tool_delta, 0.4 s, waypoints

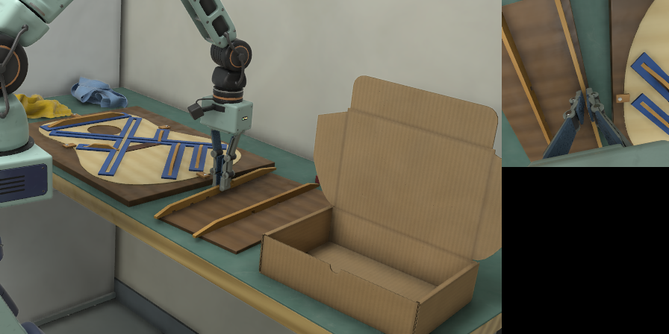R -13 595 1529, 0 100 0, -81 0 59, 7. Base. Camera 633, 3 34 94, 100 -8 0

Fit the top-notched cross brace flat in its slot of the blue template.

R498509460500501492493
